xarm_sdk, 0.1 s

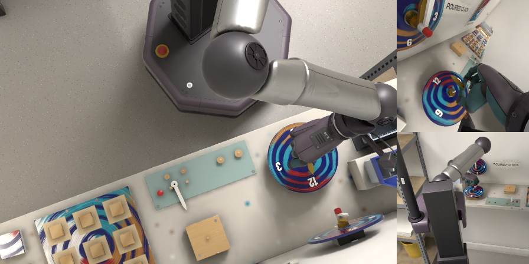R 473 -169 100, -1 -6 -100, -14 -99 7, 3, tips 18 33 106, 19 58 108, 7 45 63, -10 42 56, -22 42 51. Base. Camera 411 -420 1320, -10 8 -99, 61 79 1
arm.set_servo_cartesian([473.2, -168.6, 100.3, 176.3, 0.0, -8.1])
arm.set_gripper_position(27)
arm.move_thumb(18.0, 33.4, 106.3)
arm.move_index(19.2, 58.1, 108.1)
arm.move_middle(6.6, 44.8, 62.9)
arm.move_ring(-10.1, 42.2, 56.0)
arm.move_little(-22.0, 42.2, 50.7)
base.move(0.0, 0.0, 0.0)

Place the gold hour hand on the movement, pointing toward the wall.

arm.set_servo_cartesian([475.2, -165.9, 97.7, 176.4, 0.0, -8.1])
arm.set_gripper_position(0)
arm.move_thumb(18.1, 35.9, 104.4)
arm.move_index(19.4, 54.0, 106.2)
arm.move_middle(6.6, 44.9, 62.8)
arm.move_ring(-10.6, 41.7, 56.7)
arm.move_little(-21.7, 42.2, 50.6)
base.move(-0.1, 0.0, 0.0)
